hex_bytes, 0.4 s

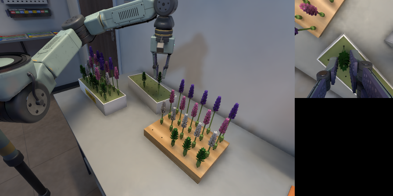R 60 264 569, -1 100 0, -98 -1 20, 20. Base. Camera 461, 1 56 83, 100 -2 0

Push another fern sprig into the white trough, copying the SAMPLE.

7D87FF808800800800DF0800800800
